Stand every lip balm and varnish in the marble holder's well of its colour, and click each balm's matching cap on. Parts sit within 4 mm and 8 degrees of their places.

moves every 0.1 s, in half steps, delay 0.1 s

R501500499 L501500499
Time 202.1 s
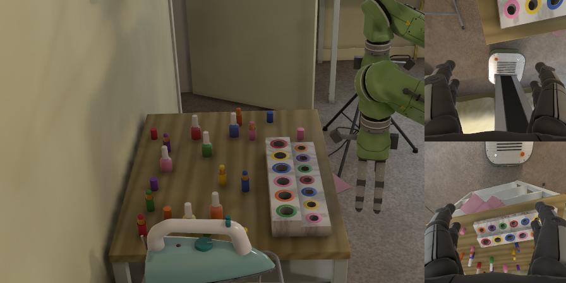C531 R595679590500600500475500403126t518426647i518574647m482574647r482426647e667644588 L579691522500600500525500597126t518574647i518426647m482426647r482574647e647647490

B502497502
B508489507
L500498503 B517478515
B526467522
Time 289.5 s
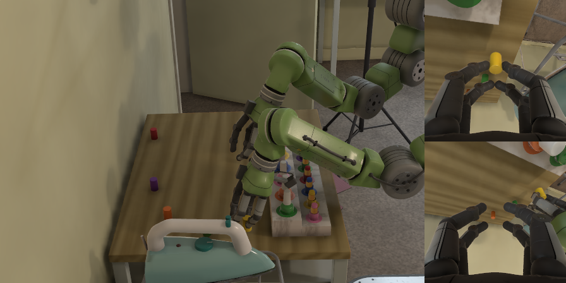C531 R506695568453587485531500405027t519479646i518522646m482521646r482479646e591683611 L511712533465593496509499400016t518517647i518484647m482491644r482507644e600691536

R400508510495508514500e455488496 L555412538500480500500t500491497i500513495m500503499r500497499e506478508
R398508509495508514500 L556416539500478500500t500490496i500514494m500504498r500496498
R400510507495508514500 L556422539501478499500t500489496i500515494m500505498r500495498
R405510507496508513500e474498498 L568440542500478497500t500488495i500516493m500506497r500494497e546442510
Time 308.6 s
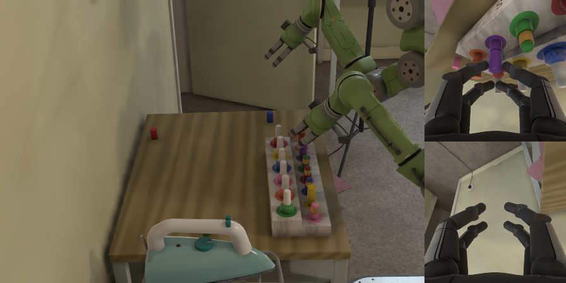C531 R546698720445578530452500412029t518478647i518523647m482522646r482478646e617695652 L553710608455578544430500429023t518520647i518481647m482491643r482510643e628702534

L501496499t500503500m500488503r500511503
L500476503500498500500r500508502
L500456511499494499500m500495502
L503450535497484494500m500497501r500503501
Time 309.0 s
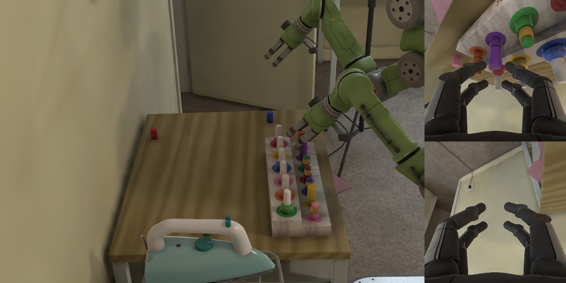C531 R546698720445578530452500412029t518478647i518523647m482522646r482478646e617695652 L552706609455578543431500428030t518523647i518477647m482479646r482521646e625700536

L505456559493472490500
L507470575491466489500
L505484579493464488500
L507496578493466488500
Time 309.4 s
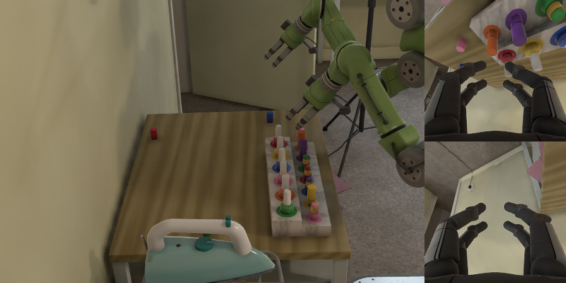C531 R546698720445578530452500412029t518478647i518523647m482522646r482478646e617695652 L553700623453584528449500414030t518523647i518477647m482478647r482522647e615694553

L507504575494466489500
R503498497 L507526572495466487500
L505546568497466489500
L503564558498472490500
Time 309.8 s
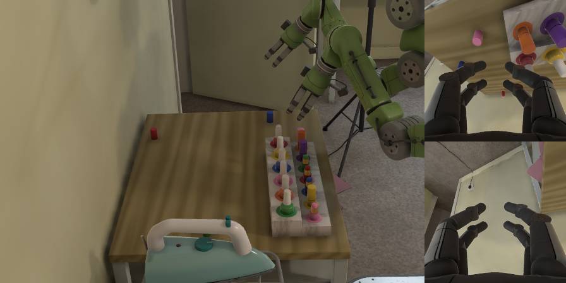C531 R546698720445578530452500412029t518478647i518523647m482522646r482478646e617695652 L554705638455589512472499404030t518523647i518477647m482478647r482522647e610688570

L504572545500480492500
L504562525500488494500
L505544510
L503524500501498499500
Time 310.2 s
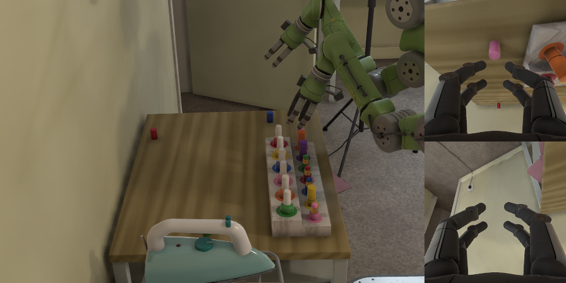C531 R546698720445578530452500412029t518478647i518523647m482522646r482478646e617695652 L554717645458591506483499401030t518523647i518477647m482478647r482522647e609690575

hold
hold
hold
L501506499501502501500
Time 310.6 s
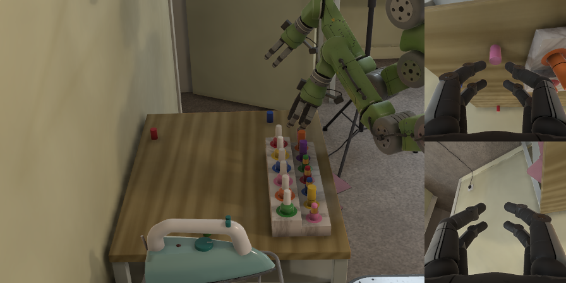C531 R546698720445578530452500412029t518478647i518523647m482522646r482478646e617695652 L555718645459591507483500401030t518523647i518477647m482478647r482522647e609690575

L501514499
L503514497501502501500
L501512499
L501510499
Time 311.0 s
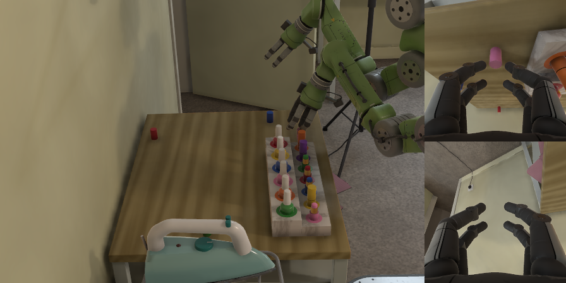C531 R546698720445578530452500412029t518478647i518523647m482522646r482478646e617695652 L554721645458590508482500402030t518523647i518477647m482478647r482522647e610692574

L501508499
L501506499
hold
hold
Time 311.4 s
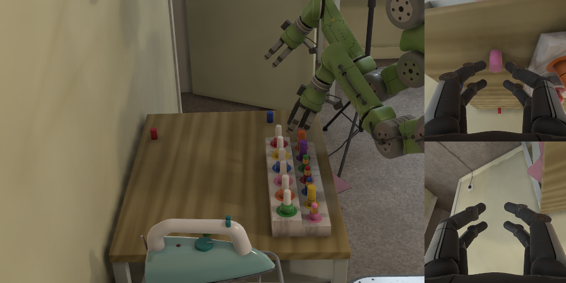C531 R546698720445578530452500412029t518478647i518523647m482522646r482478646e617695652 L554723645458590508482500402030t518523647i518477647m482478647r482522647e610692573

L503498497
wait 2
Lt500495500i500505500m500505500r500495500
L503498497
Lt500495500i500505500m500505500r500495500
Lt500495500i500506500m500505500r500495500
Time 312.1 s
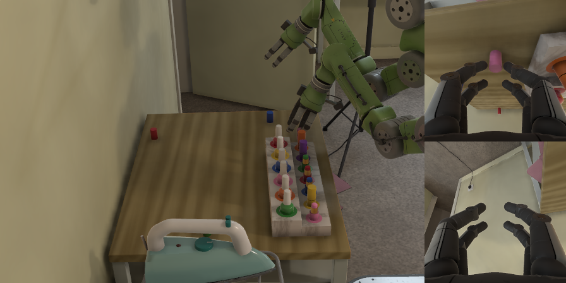C531 R546698720445578530452500412029t518478647i518523647m482522646r482478646e617695652 L555723645458590508482500402022t518519647i518481647m482481647r482519647e610693573

Lt500499500i500502500m500501500r500499500
Lt500495498i500508497m500508497r500493497
Lt500490496i500515494m500513495r500487495
Lt500487495i500518492m500517493r500483493
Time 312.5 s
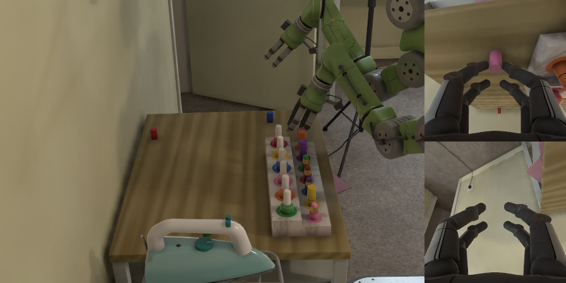C531 R546698720445578530452500412029t518478647i518523647m482522646r482478646e617695652 L555723645458590508482500402017t518517647i518483647m482487645r482514645e610693573

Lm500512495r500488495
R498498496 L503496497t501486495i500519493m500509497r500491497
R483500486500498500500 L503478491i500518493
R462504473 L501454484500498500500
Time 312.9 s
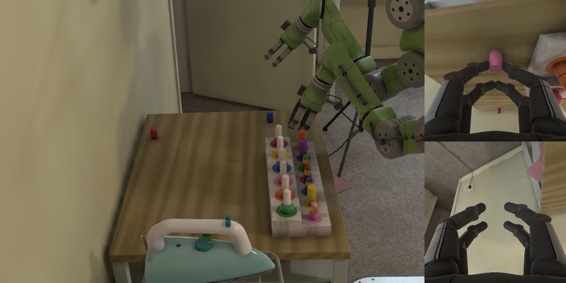C531 R545698720445578530452500412029t518478647i518523647m482522646r482478646e616695652 L555722645458590508482500402015t518516646i518484646m482494643r482506643e610692573

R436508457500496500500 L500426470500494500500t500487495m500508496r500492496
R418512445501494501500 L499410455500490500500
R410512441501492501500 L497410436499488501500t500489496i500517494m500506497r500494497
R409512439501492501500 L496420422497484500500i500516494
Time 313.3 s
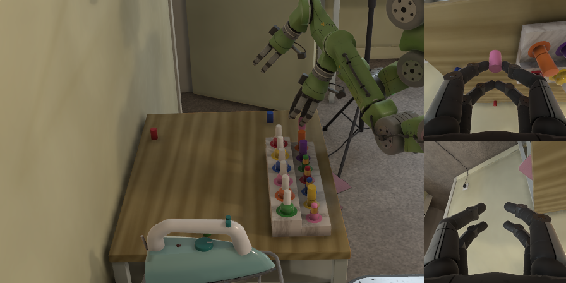C531 R531700711444578528455500411029t518478647i518523647m482522646r482478646e611696651 L554707638457590506487501401015t519515646i518484646m482494643r482506643e609687571

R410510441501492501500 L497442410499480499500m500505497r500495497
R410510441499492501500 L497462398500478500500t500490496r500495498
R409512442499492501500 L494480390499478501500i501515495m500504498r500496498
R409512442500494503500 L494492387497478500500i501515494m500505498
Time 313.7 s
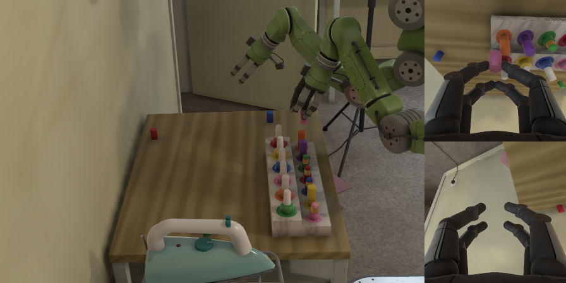C531 R511703699443578525460500408029t518478647i518523647m482522646r482478646e602695650 L553696619457590501500501400015t519516647i518484647m482494643r482506643e612683560

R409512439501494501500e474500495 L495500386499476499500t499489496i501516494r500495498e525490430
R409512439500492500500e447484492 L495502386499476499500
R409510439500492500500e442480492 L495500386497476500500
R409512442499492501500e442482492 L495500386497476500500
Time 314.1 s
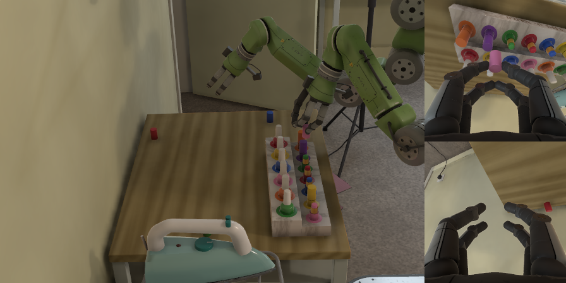C531 R492706687442578523465501406029t518478647i518523647m482522646r482478646e591692648 L552696595457590494515501401015t518515647i518484647m482494643r482506643e618683547

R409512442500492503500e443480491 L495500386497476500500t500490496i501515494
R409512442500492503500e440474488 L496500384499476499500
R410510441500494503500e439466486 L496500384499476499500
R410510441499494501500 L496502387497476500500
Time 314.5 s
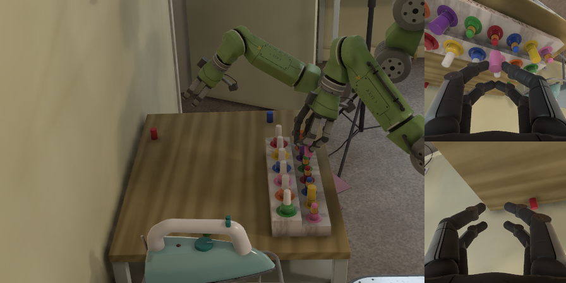C531 R472710675441578520470501405029t518478647i518523647m482522646r482478646e578686645 L551695572459590487531501405015t518515647i518484647m482494643r482506643e624684537

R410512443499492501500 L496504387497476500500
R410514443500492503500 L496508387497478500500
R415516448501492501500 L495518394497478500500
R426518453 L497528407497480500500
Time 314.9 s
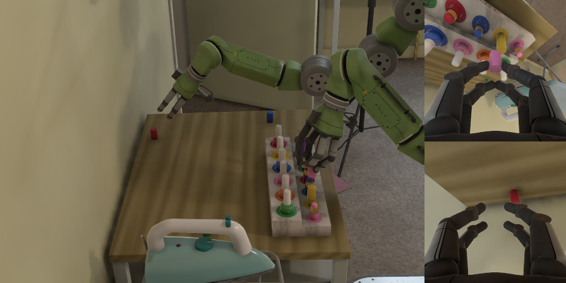C531 R453713662439578517474501403029t518478647i518523647m482522646r482478646e564676642 L549697548462590481546501411015t518516647i518484647m482494643r482506643e630687534

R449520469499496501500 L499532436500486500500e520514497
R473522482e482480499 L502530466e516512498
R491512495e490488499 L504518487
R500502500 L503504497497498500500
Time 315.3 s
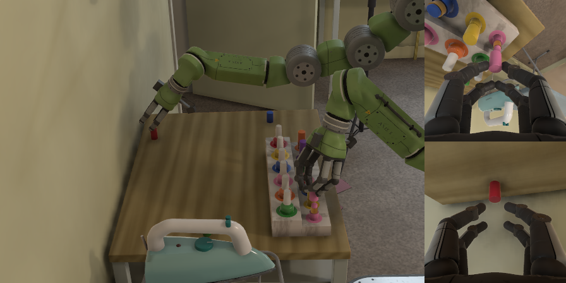C531 R443718656439578515477500403029t518478647i518523647m482522646r482478646e558670640 L549703537464591478553501415015t518516647i518484647m482494643r482506643e633690534

hold
hold
hold
hold
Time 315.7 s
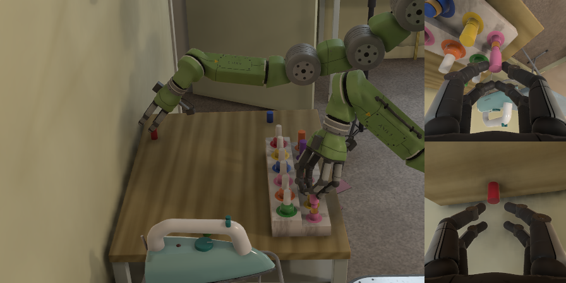C531 R443718656439578515477500403029t518478647i518523647m482522646r482478646e558670640 L549703537464590477553500415015t518515647i518484647m482494643r482506643e633690534

R501498501
R503498503
L503500500
hold
hold
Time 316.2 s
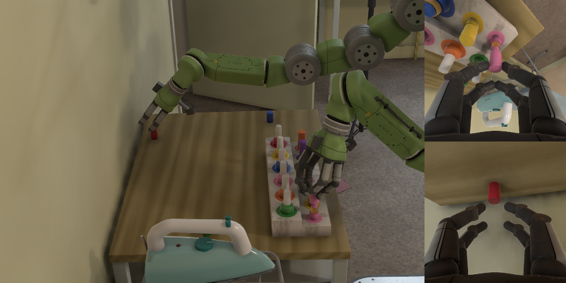C531 R443718657439578515477500403029t518478647i518523647m482522646r482478646e558670641 L549703537464590477553500415015t518515647i518484647m482494643r482506643e633690534

hold
R503506500 L503500500
R504512501 L503504500
R504514501 L501516499
R503512500 L501528499
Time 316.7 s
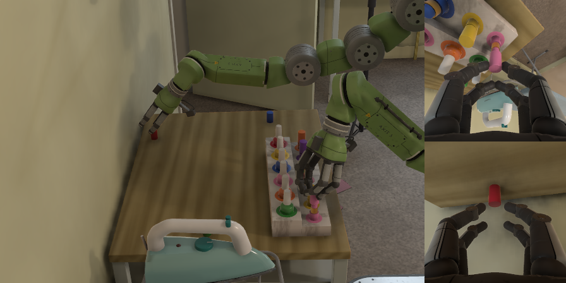C531 R443720657439578515477500403029t518478647i518523647m482522646r482478646e558670641 L549705537464590477553500415015t518515647i518484647m482494643r482506643e633691534

R503510500 L501534499
R503508500 L503532500
R503504500 L501518501501500501500
L503506500
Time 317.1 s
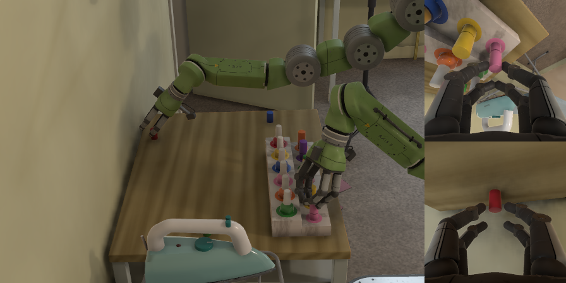C531 R443722657439578515477500403029t518478647i518523647m482522646r482478646e558671641 L549710537464590477553500415015t518516647i518484646m482494643r482506643e635695533

hold
hold
R501500499t500503500i500496500m500498500r500502500 L501500499t500492497i500511496m500504498r500496498
Rt500505500i500494500m500495500r500504500 L501498499499500499500t500497499i500504499m500501499r500499499
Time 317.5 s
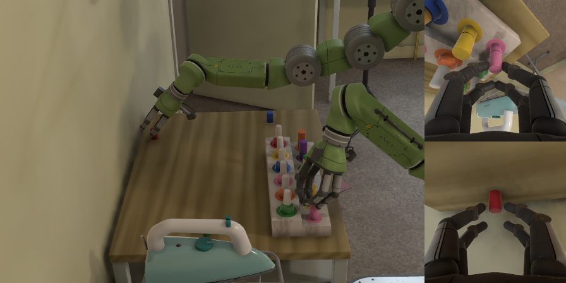C531 R443722657439578515477500403028t518478647i518522647m482522646r482478646e558671641 L549710537463590477553500415015t518516647i518484646m482494643r482506643e635695533

R501500499t500505500r500504500 Lt500501500i500499500m500499500r500501500
Rt500505500i500494500m500495500r500504500 Lt500501500i500499500m500499500r500501500
Rt500505500i500495500m500495500r500505500 Lt500502500i500498500m500498500r500502500
Rt500500499i500499499m500495500 Lt500502500i500498500m500497500r500503500
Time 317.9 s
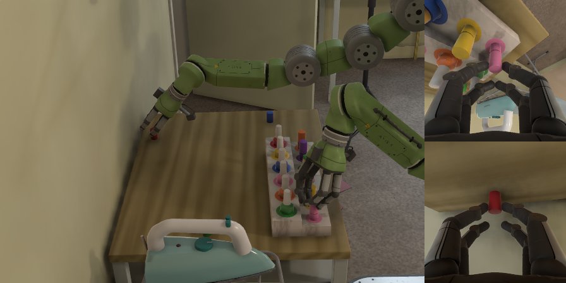C531 R443722657439578515477500403018t518483647i518517648m482517646r482483646e558671641 L549710537464590477553500415019t518517647i518482647m482492643r482508643e635694533

Rt500502499i500497499m500499500r500501500 Lt500506500i500495500m500492501r500508501
Rt500507498i500489496m500494498r500506498 L501498499i500495500m500489502r500511502
Rt500512496i500483494m500488495r500512495 L501486499t501503500i500497500m500489503r500511503
R504494498500498500500t500514495i500479492m500484493r500516493 L500472500m500492502
